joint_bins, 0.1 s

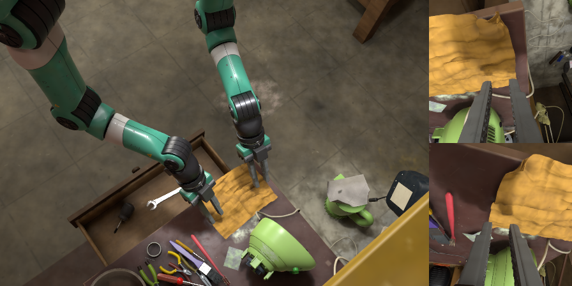R joints -33 -4 84 -16 -50 30, 329 -42 550, 54 11 -84, -18 98 1, 22. L joints -18 -9 90 -8 -49 14, 328 118 549, 53 -6 -84, 12 99 0, 22. Torso joints 294. Base. Camera 513 -270 1663, -28 29 -91, 61 79 6

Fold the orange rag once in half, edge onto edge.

131 139 108 127 135 128 69 131 138 112 129 133 127 69 128 128 128 128
